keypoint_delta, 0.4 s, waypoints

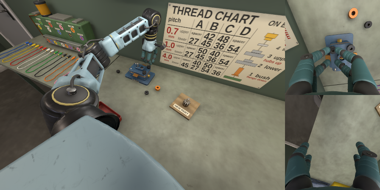R 406 244 -36, -1 100 -1, -4 1 100, 112, tips 19 -66 131, 19 66 131, -19 66 131, -19 -66 131. L 41 393 563, 0 100 0, -59 0 -81, 10, tips 18 13 131, 19 -13 131, -19 -13 131, -19 13 131. Base. Head 47 52. Camera 514, 0 79 61, 100 0 0

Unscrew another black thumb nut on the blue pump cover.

R500500500i500500500m500500500r500500500 L500535500503500509495500490t500494500i500505500m500505500r500495500 B500500500
